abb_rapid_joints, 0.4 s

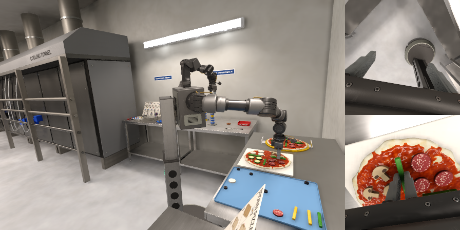R joints 84 22 -111 67 -66 4 -3, 606 -248 46, 0 0 -100, -64 -77 0, 10. L joints -11 136 21 124 -64 38 147, 379 415 411, 0 0 -100, 0 -100 0, 110. Torso joints 845. Base. Camera -178 -1303 624, 8 98 -20, 99 -10 -8
T_ROB_R: MoveAbsJ [84.3,21.8,-111.5,67.0,-66.2,4.1,-3.3], vmax, fine, tool0;
T_ROB_R: g_MoveTo 9.7;
T_ROB_L: MoveAbsJ [-10.8,135.8,21.2,124.4,-64.4,38.5,146.8], vmax, fine, tool0;
T_ROB_L: g_MoveTo 110.0;
Set_torso [845.2];
Set_base [0.0,0.0,0.0];

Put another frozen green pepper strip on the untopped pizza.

T_ROB_R: MoveAbsJ [83.3,21.3,-111.8,65.5,-65.3,4.1,-4.0], vmax, fine, tool0;
T_ROB_R: g_MoveTo 24.7;
